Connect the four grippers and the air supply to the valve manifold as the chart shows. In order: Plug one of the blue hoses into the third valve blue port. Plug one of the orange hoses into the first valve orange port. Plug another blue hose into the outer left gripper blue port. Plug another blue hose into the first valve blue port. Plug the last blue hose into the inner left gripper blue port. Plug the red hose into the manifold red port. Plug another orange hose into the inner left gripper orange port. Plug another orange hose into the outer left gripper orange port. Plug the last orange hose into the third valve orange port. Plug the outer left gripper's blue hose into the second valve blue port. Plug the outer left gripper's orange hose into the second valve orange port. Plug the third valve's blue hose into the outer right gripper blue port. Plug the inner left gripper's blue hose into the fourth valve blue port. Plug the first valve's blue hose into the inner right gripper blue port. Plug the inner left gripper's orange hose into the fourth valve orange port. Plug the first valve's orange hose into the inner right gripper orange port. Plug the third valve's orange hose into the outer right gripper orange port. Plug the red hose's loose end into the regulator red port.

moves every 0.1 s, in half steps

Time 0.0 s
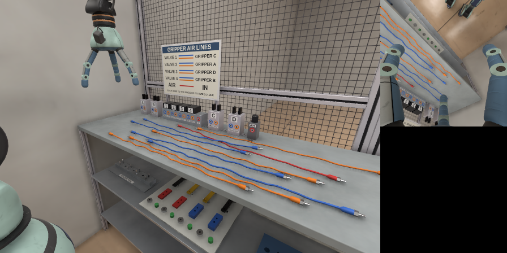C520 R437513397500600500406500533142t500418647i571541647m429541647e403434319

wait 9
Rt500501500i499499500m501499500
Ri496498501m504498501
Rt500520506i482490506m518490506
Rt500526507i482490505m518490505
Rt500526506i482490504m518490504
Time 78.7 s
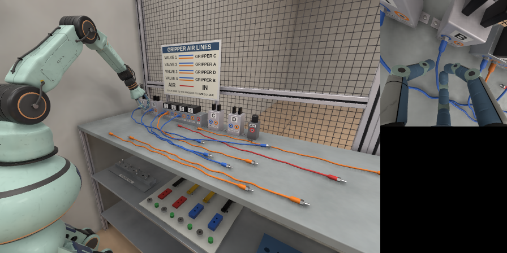C520 R424571544533590527571494430015t500473647i508505646m492505646e386467454

R558478451478466504500
R572498450474462504500
R579506448473458506500
R576508450477456506500
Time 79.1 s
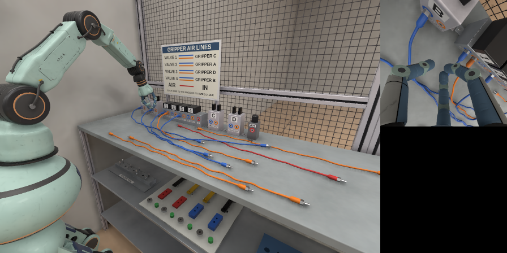C520 R439567531524596518589486456015t500473647i508505646m492505646e394465450

R579508448481454508500
R579506448487454513500
R577508448491452513500
R577510448497452514500
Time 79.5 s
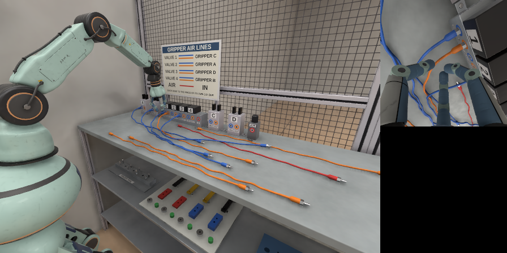C520 R456569519510599513599491491015t500473647i508505646m492505646e405468447

R574510450503452512500
R574510450507452511500
R570514450511452509500
R568514451515454509500
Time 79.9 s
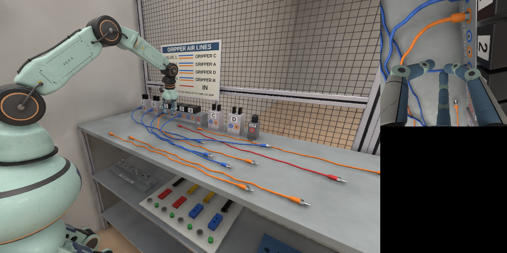C520 R470571509497598518597498523015t500473647i508505646m492505646e417473441

R566514453519454510500
R568514453521454508500
R566514455521456508500
R562514459519458508500
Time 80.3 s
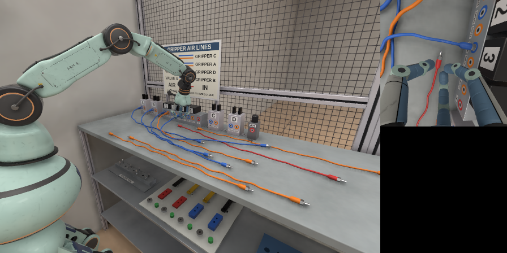C520 R486574498481593530582498558015t500473647i508505646m492505646e431482435

R547512468516466505500
R532510477512476503500
R517504487508488503500
hold
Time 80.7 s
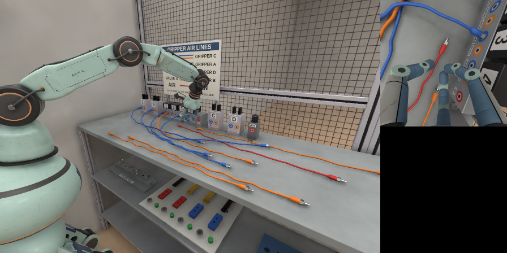C520 R493576492472590534569495572015t500473647i508505646m492505646e438491432

hold
hold
hold
R493520507495500494500
